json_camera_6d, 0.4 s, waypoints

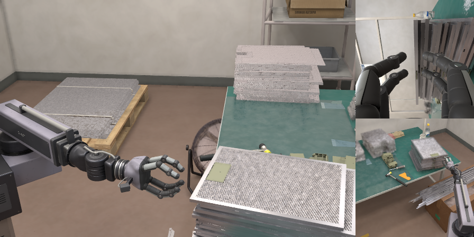R -2 167 1207, 94 12 -31, 3 90 43, 27, tips 18 -21 146, 18 21 146, -18 21 146, -18 -21 147. Camera 872, -3 -90 -43
{"arm": {"position": [-0.002, 0.167, 1.207], "rotation": [-0.335, 0.414, -0.846, 0.030, 0.902, 0.430], "gripper": 0.027, "thumb": [0.018, -0.021, 0.146], "index": [0.018, 0.021, 0.146], "middle": [-0.018, 0.021, 0.146], "ring": [-0.018, -0.021, 0.147]}}

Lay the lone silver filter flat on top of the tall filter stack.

{"done": true}
